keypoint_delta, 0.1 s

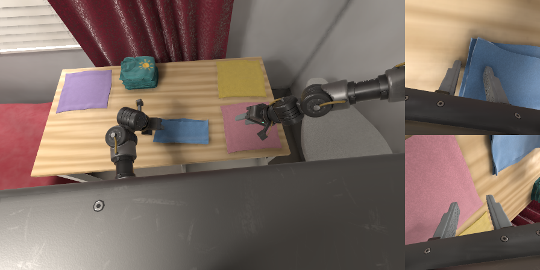R 170 656 358, -50 82 28, -85 -53 4, 46. L -211 746 367, 19 94 29, 98 -17 -7, 38. Base. Camera 1615, 0 91 40, 100 0 0

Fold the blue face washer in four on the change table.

R500500500 L501502500494501501506499500 B500500500
